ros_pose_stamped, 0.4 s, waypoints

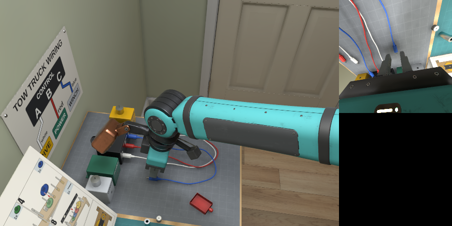R 525 -452 59, 16 -7 -98, 39 92 0, 26. Camera 601 22 780, -17 -67 -73, -97 24 0
pose: {position: {x: 0.5254, y: -0.4518, z: 0.0586}, orientation: {x: 0.199, y: 0.976, z: -0.018, w: 0.086}}
gripper: {position: 0.0256}

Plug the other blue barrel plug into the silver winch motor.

pose: {position: {x: 0.5259, y: -0.4508, z: 0.0144}, orientation: {x: 0.198, y: 0.976, z: -0.017, w: 0.086}}
